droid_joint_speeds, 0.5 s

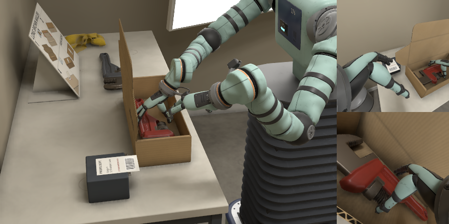R joints 62 7 -55 68 43 -91 92, 561 57 34, 0 0 -100, 100 1 0, 81, tips 13 -16 101, 18 95 101, 4 95 102. L joints 36 33 35 96 110 -132 63, 508 375 248, 0 -64 -77, -100 0 0, 81, tips 13 10 103, 18 -89 104, 3 -90 105. Torso joints 260. Base. Camera 737 1371 818, -15 -86 -49, -98 17 0

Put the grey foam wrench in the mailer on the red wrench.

[0.06, 0.20, 0.34, 0.53, 0.43, -0.68, 0.09, 0.00, 0.000, 0.000, 0.000, 0.000, 0.000, 0.000, 0.000, 0.000, 0.000, 0.00, 0.00, 0.00, 0.00, 0.00, 0.00, 0.00, 0.00, 0.000, 0.000, 0.000, 0.000, 0.000, 0.000, 0.000, 0.000, 0.000, 0.000, 0.000, 0.000, 0.000]
